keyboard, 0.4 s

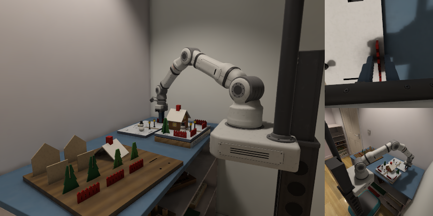R -7 348 1449, 0 100 0, 49 0 87, 20. Base. Camera 387, 0 17 98, 100 0 0

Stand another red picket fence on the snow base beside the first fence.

> a2 r51 s20 q2
